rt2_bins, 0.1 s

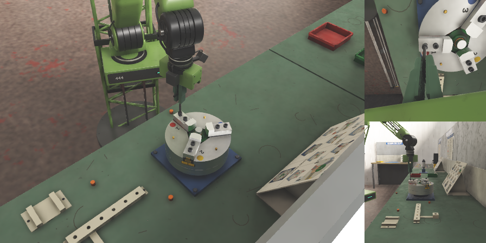R 709 82 191, 0 0 -100, 77 64 0, 5. Base. Camera 1393 -103 838, -67 19 -72, 25 97 2

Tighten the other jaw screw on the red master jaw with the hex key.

0 128 127 129 128 128 98 255 128 128 128
